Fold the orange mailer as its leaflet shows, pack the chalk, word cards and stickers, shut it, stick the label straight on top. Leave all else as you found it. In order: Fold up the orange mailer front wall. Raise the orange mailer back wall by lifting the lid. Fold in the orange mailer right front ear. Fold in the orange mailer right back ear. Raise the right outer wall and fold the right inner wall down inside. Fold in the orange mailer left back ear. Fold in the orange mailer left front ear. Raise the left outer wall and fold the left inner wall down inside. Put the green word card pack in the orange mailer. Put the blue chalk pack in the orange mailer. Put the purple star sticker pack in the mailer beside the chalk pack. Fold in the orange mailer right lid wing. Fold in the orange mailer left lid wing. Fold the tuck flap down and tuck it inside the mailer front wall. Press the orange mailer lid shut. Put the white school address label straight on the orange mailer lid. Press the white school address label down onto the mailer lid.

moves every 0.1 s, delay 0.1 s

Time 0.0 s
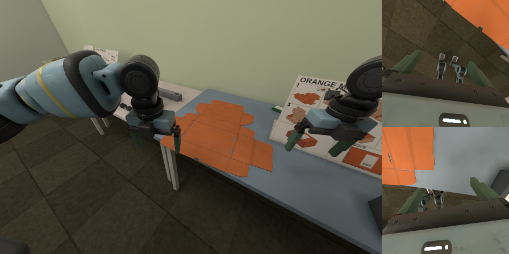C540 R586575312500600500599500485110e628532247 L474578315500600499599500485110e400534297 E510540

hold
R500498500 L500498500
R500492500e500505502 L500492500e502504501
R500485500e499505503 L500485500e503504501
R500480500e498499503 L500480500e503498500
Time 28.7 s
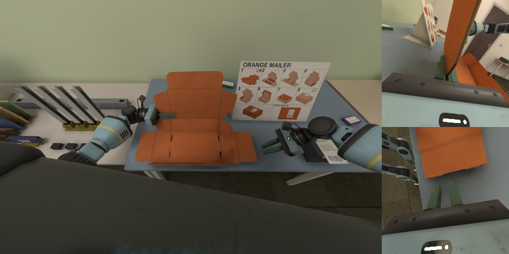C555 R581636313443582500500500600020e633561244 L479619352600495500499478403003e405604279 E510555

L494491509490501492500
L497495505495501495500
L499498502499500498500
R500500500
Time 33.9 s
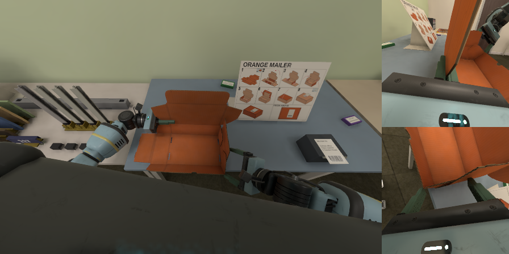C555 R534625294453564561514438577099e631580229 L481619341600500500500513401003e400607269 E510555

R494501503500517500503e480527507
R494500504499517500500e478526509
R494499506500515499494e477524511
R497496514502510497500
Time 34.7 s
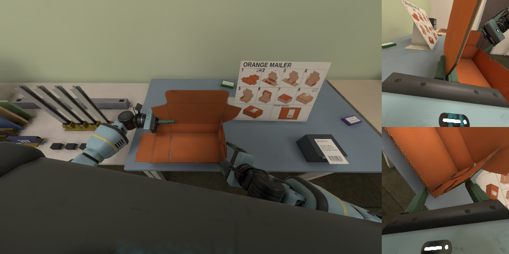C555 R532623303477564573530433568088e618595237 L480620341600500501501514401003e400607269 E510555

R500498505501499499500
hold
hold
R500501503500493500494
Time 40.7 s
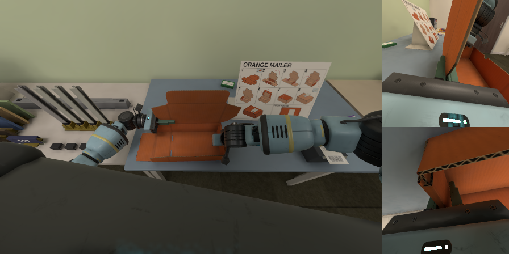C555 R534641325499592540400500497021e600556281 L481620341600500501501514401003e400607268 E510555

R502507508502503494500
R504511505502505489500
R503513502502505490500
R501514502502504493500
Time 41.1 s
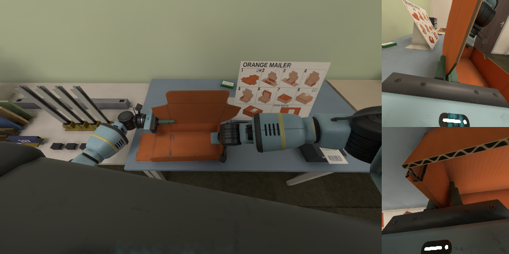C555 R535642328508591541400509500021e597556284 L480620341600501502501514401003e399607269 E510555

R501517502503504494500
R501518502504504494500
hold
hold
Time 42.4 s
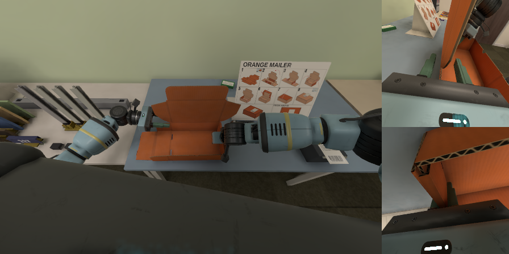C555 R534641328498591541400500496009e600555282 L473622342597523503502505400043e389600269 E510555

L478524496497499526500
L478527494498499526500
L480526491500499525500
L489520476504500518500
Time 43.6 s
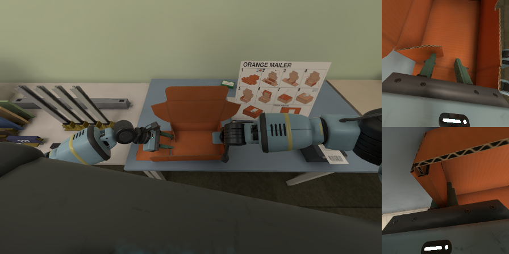C555 R534641327498591541400500496009e600555282 L479638323570569519503523403043e379592266 E510555

L519502535508500500500
L509501525505500500500
hold
hold
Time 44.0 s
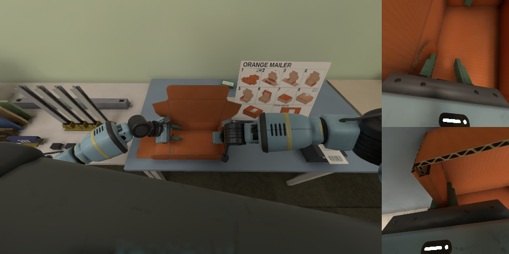C555 R534641328499591541400500499009e599555282 L487639335570567526503534406043e388597272 E510555

hold
L485499484495502500500
L470495468490503500500
L462484469488503502500
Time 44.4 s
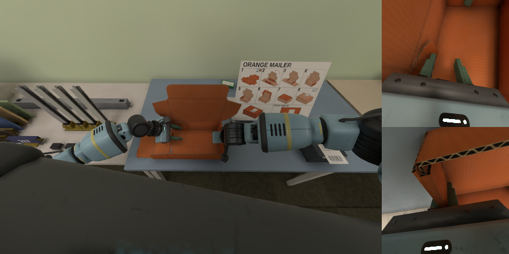C555 R534641328499591541400500497009e599555282 L485638333570567524502531405043e386596271 E510555

L462474477487502503460
L465468478487501503460
L469469471487500503462
L473473463488500502500
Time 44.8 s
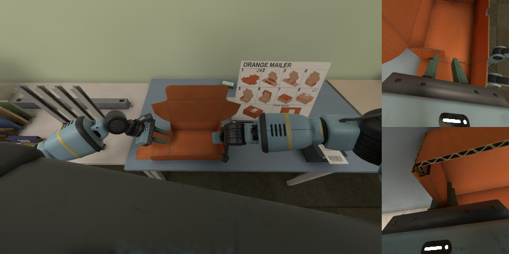C555 R533641328498591541400500497009e600555282 L470629322568572510500514401024e372584267 E510555

L478480457490501501500
L487492452494501501500
L495507453
L499528472499500500500e495496490
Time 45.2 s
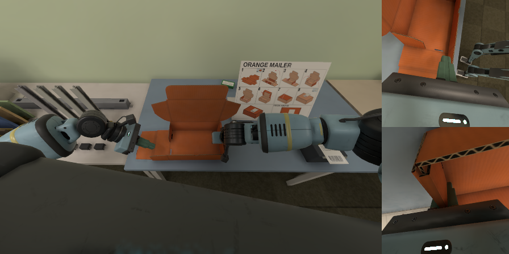C555 R534641328498591541400500497009e600555282 L461620304567574500500501400000e362569260 E510555

L500542497
L501534516499500500500
L501517526498500500500
L501508531498500500500
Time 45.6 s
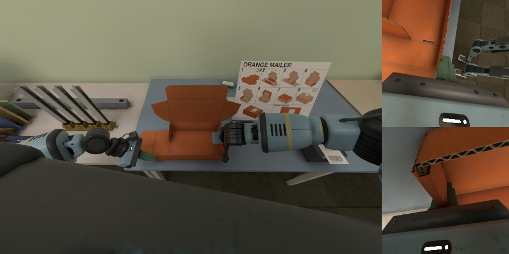C555 R534641327498591541400500497009e600555282 L460633300567574499500499400000e362573257 E510555

L502506532498500500500
L512504532498500500500
L523501531497500500500
L533500522496499501500
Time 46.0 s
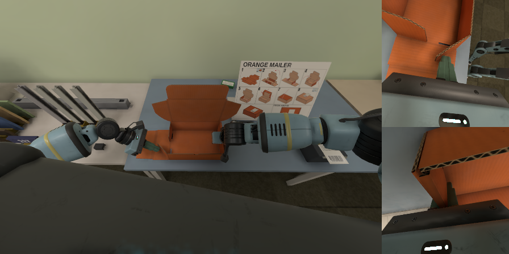C555 R534641327499591541400500498009e600555282 L463636313567574497499496400000e370581264 E510555

L539500512497499501500
L541500497497499500500
L538501484497500500500
L529500472497500500500
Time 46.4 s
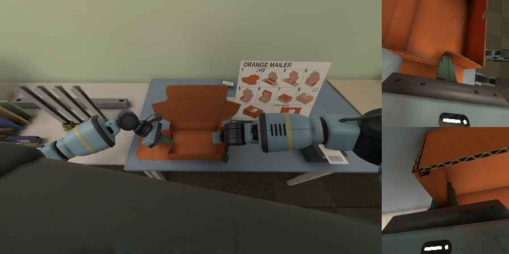C555 R534641327499591541400500497009e600555282 L478636318567574493500491400000e382591273 E510555

L520500467497500500500
L511500477497500500500
L501500494499500500500
L487500517502500500500
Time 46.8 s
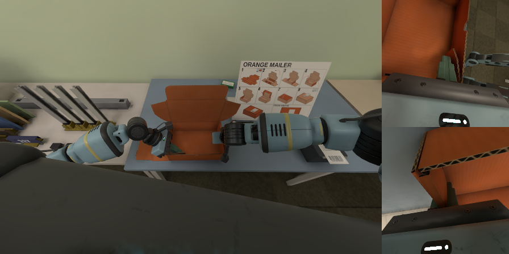C555 R533641328498591541400500496009e600555282 L488636307567574489499486401000e385594273 E510555

L474500532504499499500
L463498530502496498500
L456496520500493497500e473479487
L452496511496489497500e469475481
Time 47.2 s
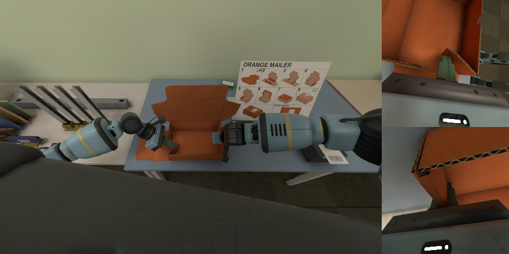C555 R533641327498591541400500496009e600555282 L478636317568573494502489401000e381590272 E510555

L450497507493487498500
L449500507490486499500
L450503508487486499500
R502501500501500504500 L450503508486486500500
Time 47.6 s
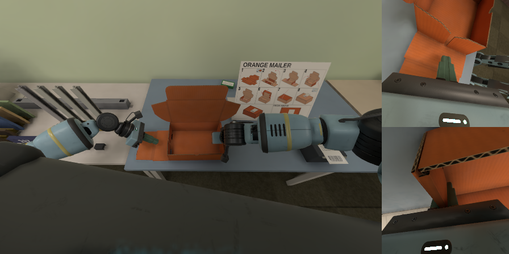C555 R534641328498591541400500496009e600555282 L456635321570571500520480404000e369580264 E510555

R502501500502500508500 L450503508485486500500
R503500500502500511500 L451503507485486500500
R502501501501500510500 L454504507487487500500
R502501501501500507500 L471502505492492500500
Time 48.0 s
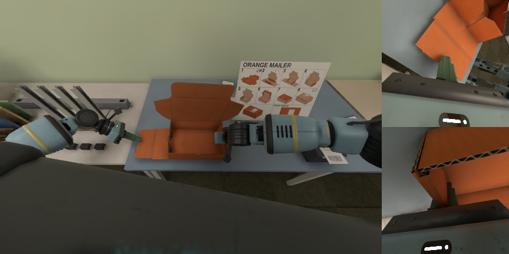C555 R534641328490590542401490496009e604556279 L434637324571571500539460417000e363573259 E510555

L490501502
L500501500
hold
hold
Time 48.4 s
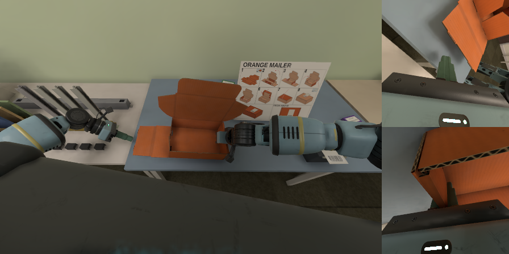C555 R534641328484590541401484497009e607556277 L427637325571570500545455423000e362571258 E510555

hold
L512501496497496500500
L523501493494492500500
L528502491493491500500e500500502
R500501501501500499500 L528500491493491501510
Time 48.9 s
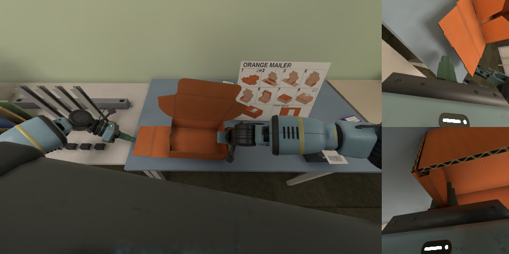C555 R534641328484590541401484497009e607556277 L432638324571570501549451428000e362572258 E510555

R500502501501500496500 L524491496492490500509
R499502501501500492500 L520483500490490500500
R494502500502500492500 L520480501489490500500
R494502500502499493500 L520480503488489500517
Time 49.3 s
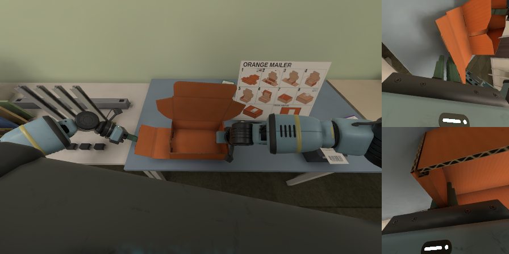C555 R535641328492591541400493497009e604555280 L441634322571571502559443442008e362570260 E510555

R496502500502499496500 L520480503487486500500
L521480503485485500539
L522484501484484501500
L523486501485484501532
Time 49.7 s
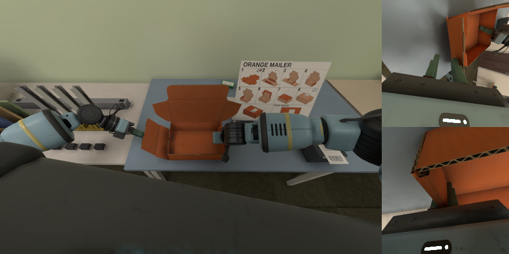C555 R534641328499591541400500497009e600555282 L450625323570571502568434466036e364570263 E510555

L527491499485484502500
L531495497486484503500
L530500499494489504500
L527504501502496504500
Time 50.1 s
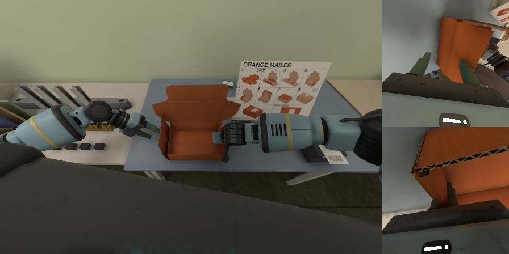C555 R534641327499591541400500497009e600555282 L462621322567574502574433498068e368574269 E510555

L525507502506499503500
L524508503508500503500
L525510503508500503500
L524510502509499504494
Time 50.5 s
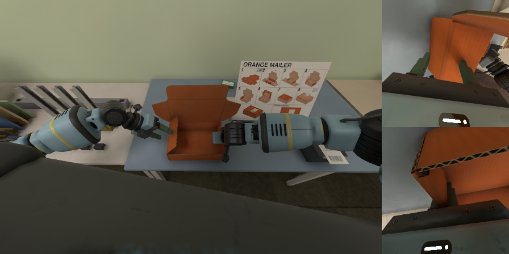C555 R534641328499591541400500497009e600555282 L473623323563577509577437496068e374580274 E510555

L515511499509498511500
L506511496508496519495
L501510498508494522500
L499511501508494522494e526508518
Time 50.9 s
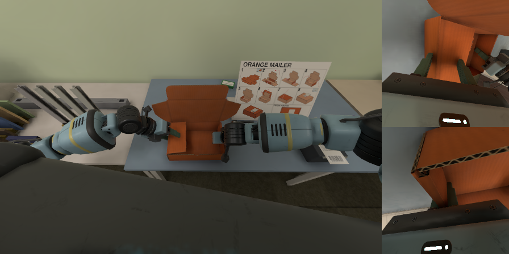C555 R534641327499591541400500496009e600555282 L479627323550584521586451491057e382586278 E510555

L498511503508493522500
L498511504508492521489
L496514504508491521500
L495519504507492520494
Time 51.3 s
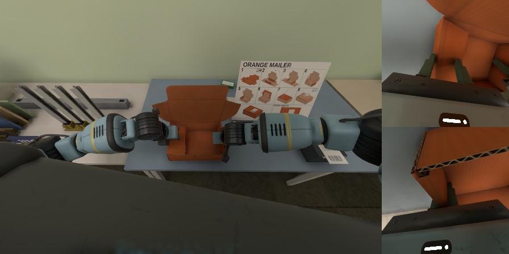C555 R534641327499592540400500497009e600555282 L479631323518592535598482496042e394590286 E510555

L495523504504493516497
L495523503501495511496
L492517502499496510496
L491511500499496509462
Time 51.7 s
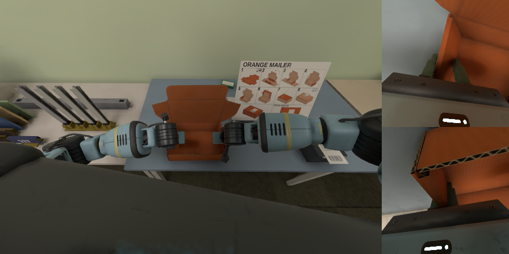C555 R534641327499592540400500497009e599555282 L477638325493590543600505506037e405594289 E510555

L492506500
L490505500499499502500
L491505500499500499500
L494505500499501497500e489496497
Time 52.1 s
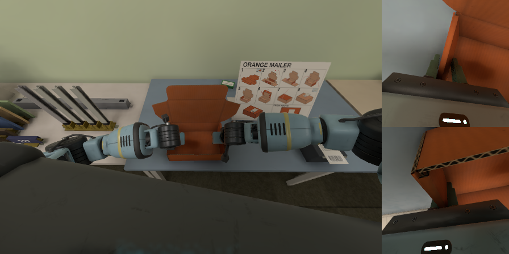C555 R534642327499592540400500497009e599555282 L475640325489590543599509507025e405594289 E510555

L498505500499502496500
L498503501499502497500
L498503501499500499500
hold
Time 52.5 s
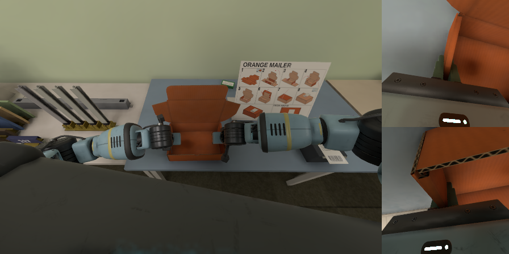C555 R534642327498592540400500496009e599555282 L474640325499590543600500503009e399593287 E510555

hold
L498510501499499500507
L498516501
L498519500499499501507
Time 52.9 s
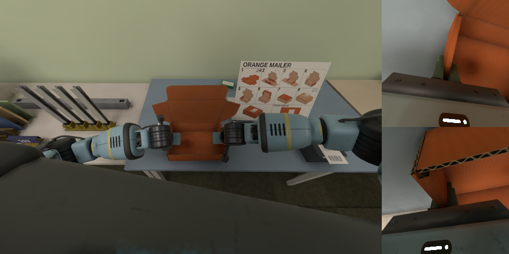C555 R534642327499592540400500497009e599555282 L474640325499590543600499502010e399593287 E510555

L498517500
L498512500
L498511500500500500500
hold
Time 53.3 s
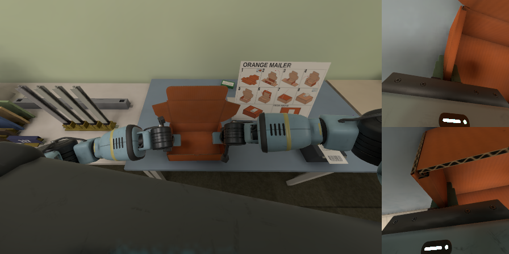C555 R534642327499592540400500497009e599555282 L474644325499591542600500503010e399594286 E510555

hold
L496509501500497506510
L495508500500494512512
L496510501501494511500
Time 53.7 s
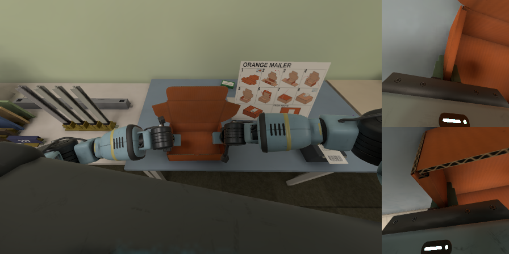C555 R534642327499592540400500497009e600555282 L474644325496591541600503504014e400594287 E510555

L499513501501496508500
L499516501501497507500
L498518500501497506500
L498518500501497505500
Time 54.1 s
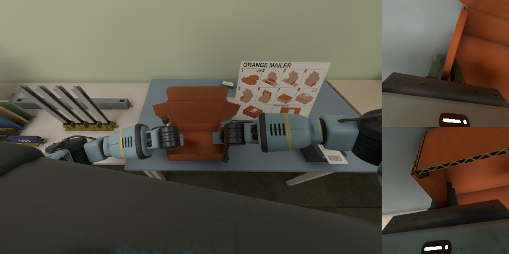C555 R534642328499592540400500497009e600556283 L473644325485590540599513508022e406596289 E510555

hold
hold
L501508501502502494497
R500500502 L504500501502506486500e475494492
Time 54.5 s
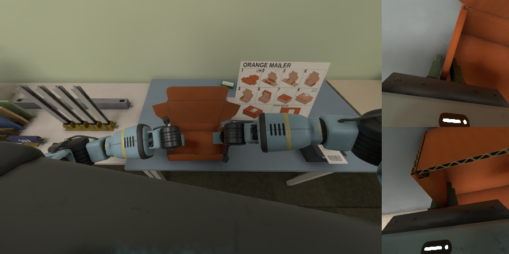C555 R534642328499592540400500497009e600556283 L473644325483590540599515509022e406596289 E510555

R507499503 L510497502502506489497
R518498504 L517497503502502496500
R533499504501499500500 L532497502501500499497
R544499505 L543497503501499500500
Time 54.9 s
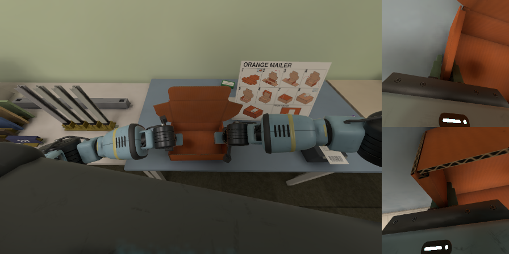C555 R537641328498591542400500496009e603555280 L478643325498591541600500503017e403595287 E510555

R553499506500499500500 L551498503501498500497e551507512
R558499507500498500500 L557499503500498500500e557504512
R560499507 L559500503499499500497e560501509
R560500507500500500500 L560501503499499500500e560499504
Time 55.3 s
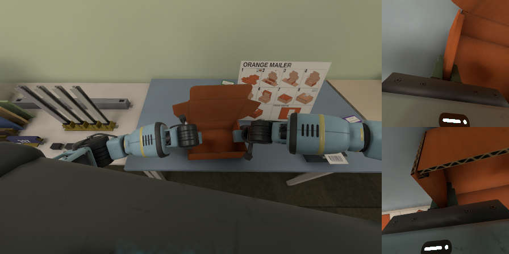C555 R558640331497591542400500493009e616551271 L499642327498591542600500506011e424598292 E510555

R560499507 L559501504500498500500e561496501
R559500507501500499500 L559502503500498500500e560492498
R558501507500500499500e517501477 L557502503499498500500
R553502506500500500500e513503481 L552503502
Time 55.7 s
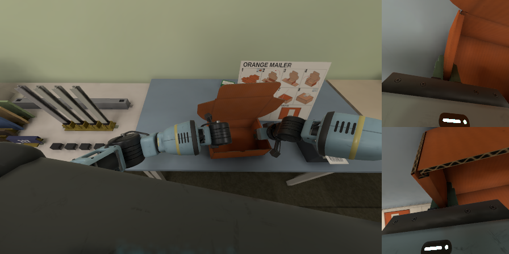C555 R584640334496591542400500491009e626546260 L525642329497590543600500508009e450596293 E510555

R545503505 L545504502499499500500
R535503505501500499517 L534505501499499500516
R520502504 L519505501
L506503501
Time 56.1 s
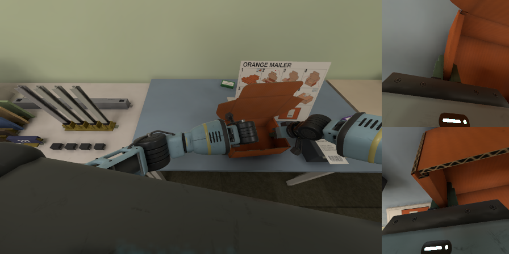C555 R604641337495591542401499489015e630547254 L544642330496591542600500510015e471590290 E510555

L500501501
hold
hold
hold
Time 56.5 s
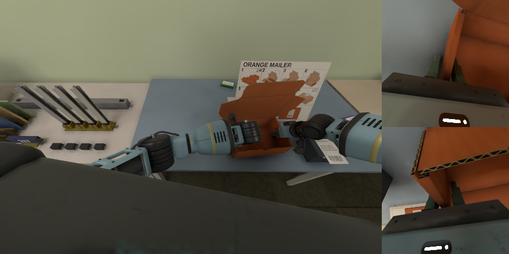C555 R606641337496591542401500490026e630547254 L546643330496591542600500510025e473590289 E510555

hold
L500502500
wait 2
R499477494 L500475501
R499452489500501500534 L499448501501500500540
R501440488499504501500e513472475 L495435501501502499540e493480518
R503448487497509503500e509477480 L487444503500504500540e486483519
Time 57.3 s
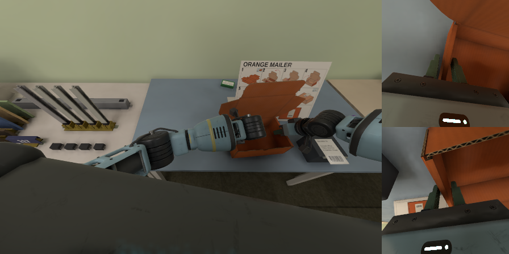C555 R606631335496591542400500490034e633543249 L546632330496591542600500510035e472587291 E510555

R509465489493521506500e505484488 L468464511502509500540e464495521
R513487489489532509500e500493499 L449489516503515500540e439508520
R515496491487538510500e498496504 L439499519503518499532e426510517
R515497491487539511500e497497506 L439501519502518499500e424506510
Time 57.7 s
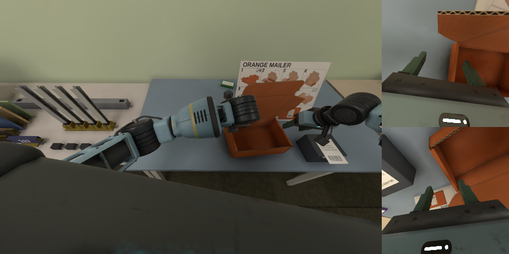C555 R609616330500594534402492520060e635536244 L533617334502590544600499496093e457585300 E510555

R516498490488539511500e497498505 L440502518503518500500e425502504
R516499490489539510500e498499505 L441501518503518500500e426497498
R515500491489539510500e498501504 L440501517503519500500e426493492
R514499492490539510530e499501502 L441501517503518499500e429489487
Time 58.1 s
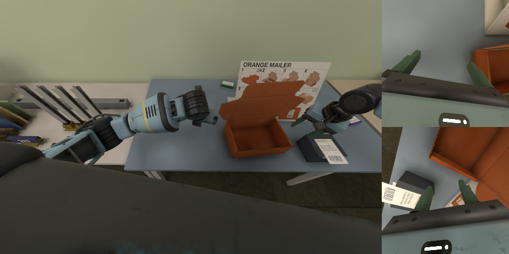C555 R616615326499599516432487572060e635535246 L507617341516588545595499469110e425586302 E510555

R515499492492539510500e501502498 L441502517502518499500
R515499493494540509500e502502497 L441501516502518500500
R515499494495540509500e503501493 L441500516503518500500
R515500495497540508500e504501491 L445501515503517499500
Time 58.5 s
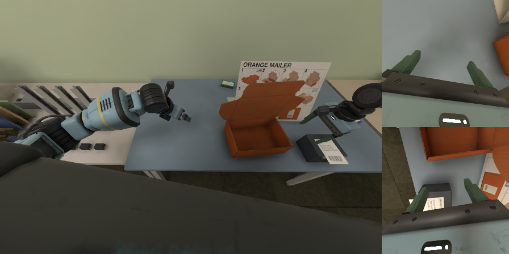C555 R623614323490599507486492599090e635536245 L481617348529586542583499445110e395580294 E510555

R516500495499541507500 L465500510502511499500
R515500496500541506500 L489500503
R516501497501542505500
R517501497501542504500e505498486
